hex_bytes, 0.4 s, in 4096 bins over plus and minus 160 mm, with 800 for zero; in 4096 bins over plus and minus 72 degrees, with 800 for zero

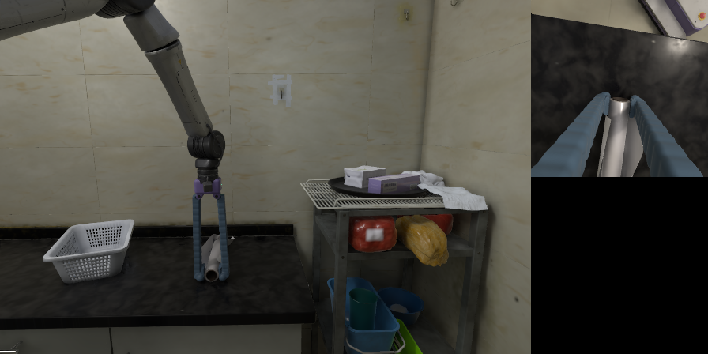R -177 460 867, 0 100 0, -100 0 -5, 44. Camera 489, 0 17 99, 100 1 0

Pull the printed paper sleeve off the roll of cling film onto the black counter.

8017FF8007F67F9801B26
